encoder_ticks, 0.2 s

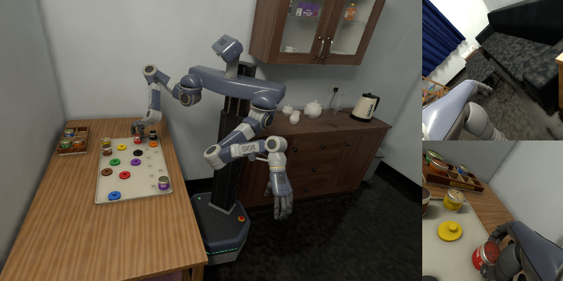R joints 91 99 -124 128 46 -96 145, 241 -476 56, -3 -17 -99, -15 -97 17, 46, tips 15 13 125, 24 73 126, 6 74 125, -10 41 66, -22 39 59. L joints -20 61 66 116 -46 -94 -36, 421 415 146, 0 -1 -100, -77 -64 0, 96, tips 15 12 123, 21 -106 124, 4 -106 125, -13 -107 122, -28 -104 102. Torso joints 519. Base. Camera 1164 498 817, -77 -39 -50, -50 86 9
3079,3172,639,3505,2569,957,3700,46,15,13,125,24,73,126,6,74,125,-10,41,66,-22,39,59,1823,2745,2796,3369,1525,978,1636,96,15,12,123,21,-106,124,4,-106,125,-13,-107,122,-28,-104,102,519,0,0,2048

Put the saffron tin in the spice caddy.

3079,3171,638,3505,2568,957,3701,29,16,33,122,23,67,125,6,65,123,-10,41,63,-21,39,57,1823,2745,2796,3369,1525,978,1636,96,15,12,123,21,-106,124,4,-106,125,-13,-107,122,-28,-104,102,519,0,0,2048
